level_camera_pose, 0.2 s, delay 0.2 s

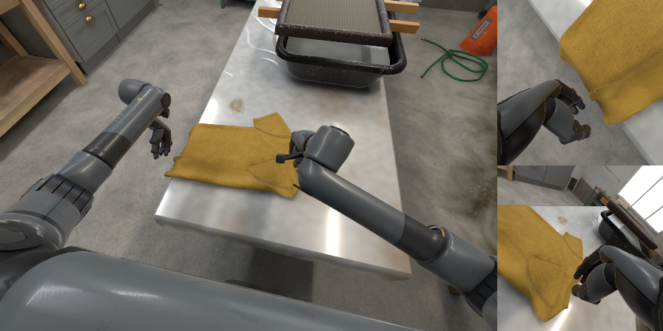R 136 537 370, -1 100 1, -1 -1 100, 11, tips 17 33 123, 25 60 125, 6 60 125, -14 61 121. L -308 637 465, -13 75 -64, -16 -66 -74, 32, tips 17 -23 123, 26 -71 124, 6 -71 125, -15 -70 121. Base. Head 12 57. Camera 1402, 0 84 54, 100 0 0
R534634342499600501499499600011t500500500i500500500m500500500r500500500 L423659366487575436484434426032t500500500i500500500m500500500r500500500 B500500500 E500500

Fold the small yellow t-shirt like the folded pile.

R534627349498600504494496600011m500499500 L418655367488585448477447419032i500499500
